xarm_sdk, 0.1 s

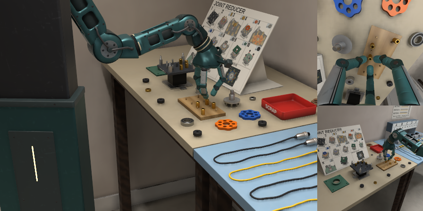R 289 -430 906, 0 0 -100, -26 96 0, 20, tips 0 -18 152, 16 9 153, -16 9 153. Base. Camera -1222 -441 1477, 92 11 -38, 10 -99 -3
arm.set_servo_cartesian([289.3, -430.4, 906.3, -179.8, 0.0, -164.7])
arm.set_gripper_position(116)
arm.move_thumb(0.0, -18.5, 152.4)
arm.move_index(15.8, 9.1, 152.6)
arm.move_middle(-15.9, 9.2, 152.8)
base.move(0.0, 0.0, 0.0)

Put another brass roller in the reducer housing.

arm.set_servo_cartesian([290.1, -430.4, 895.6, -180.1, -0.2, -165.1])
arm.move_index(16.0, 9.1, 152.6)
arm.move_middle(-15.2, 8.8, 152.7)
base.move(0.3, 0.0, 0.0)
